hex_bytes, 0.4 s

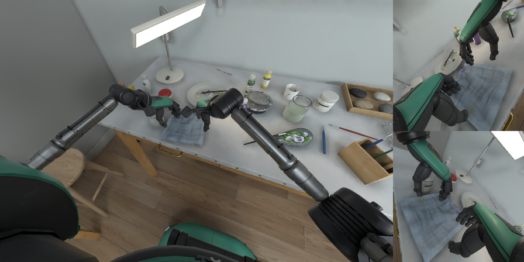R 3 457 387, -10 100 2, -28 -5 96, 50, tips 15 14 124, 21 79 125, 4 79 125, -12 80 122, -27 82 109. L -128 468 414, 10 99 -3, -69 5 -72, 50, tips 15 -15 124, 21 -80 126, 4 -80 125, -12 -80 122, -27 -82 109. Base. Camera 506, -4 80 60, 100 5 0

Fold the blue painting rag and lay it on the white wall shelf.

8B287D8F38008008007BC8008008008008008008008008008008008008008008007F97C785D80C8168017B5800800800800800800800800800800800800800800800800800800
